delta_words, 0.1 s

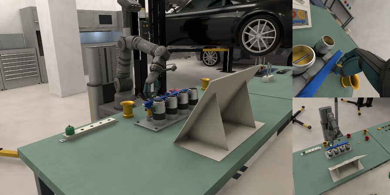R 16 297 1063, 0 100 -1, -66 0 -75, 11, tips 24 30 102, 18 53 105, 3 55 105. Base. Camera 419, -1 28 96, 100 4 0

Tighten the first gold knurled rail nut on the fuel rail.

R left 1 away 2 tipaway 0 open 5t498495501i499503500m500504500 B500500500
